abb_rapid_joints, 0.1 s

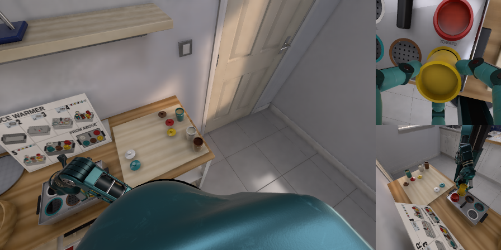R joints -36 15 122 22 -89 155, 400 296 993, 14 16 -98, -34 -92 -20, 49, tips 0 -33 152, 29 17 152, -28 16 152. Torso joints 722. Base. Camera 95 -32 1606, 52 -26 -82, -45 -89 0
MoveAbsJ [-36.4,15.1,122.1,22.3,-89.2,155.2], vmax, fine, tool0;
g_MoveTo 49.5;
Set_thumb [0.0,-32.6,151.8];
Set_index [29.1,16.8,151.9];
Set_middle [-28.5,16.4,151.5];
Set_torso [722.0];
Set_base [0.0,0.0,0.0];

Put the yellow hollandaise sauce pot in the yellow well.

MoveAbsJ [-36.3,12.9,120.5,22.4,-85.6,153.6], vmax, fine, tool0;
g_MoveTo 34.7;
Set_thumb [0.0,-5.6,140.8];
Set_index [-4.5,-3.0,132.4];
Set_middle [4.5,-0.6,133.5];
